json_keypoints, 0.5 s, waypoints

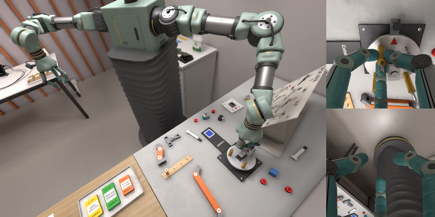R 397 -335 314, 0 0 -100, -100 0 0, 44, tips 0 -30 146, 26 15 146, -26 15 146. L 284 635 84, 0 2 -100, 0 100 2, 9, tips 0 14 146, 11 -5 146, -11 -5 146. Base. Camera 708 543 725, -56 -40 -72, -45 88 -14
{"right": {"points": [397.1, -334.6, 434.3, 429.4, -334.8, 314.4, 365.3, -334.6, 314.2], "thumb": [0.0, -29.9, 146.3], "index": [26.0, 15.2, 146.2], "middle": [-25.9, 15.2, 146.2]}, "left": {"points": [284.3, 632.5, 204.4, 283.6, 649.2, 84.7, 283.8, 620.3, 84.1], "thumb": [0.0, 13.9, 146.1], "index": [10.6, -5.3, 146.4], "middle": [-10.5, -5.1, 146.3]}, "base": [0.0, 0.0, 0.000]}

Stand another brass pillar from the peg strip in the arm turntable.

{"right": {"points": [397.1, -334.4, 434.4, 429.4, -334.4, 314.5, 365.3, -334.2, 314.3], "thumb": [0.0, -30.6, 145.9], "index": [26.2, 15.5, 146.3], "middle": [-26.2, 15.5, 146.3]}, "left": {"points": [284.7, 632.4, 203.5, 284.0, 653.8, 83.9, 284.2, 615.5, 83.1], "thumb": [0.0, 17.8, 146.2], "index": [15.6, -8.3, 146.5], "middle": [-15.2, -8.2, 146.5]}, "base": [-0.1, -0.2, 0.000]}
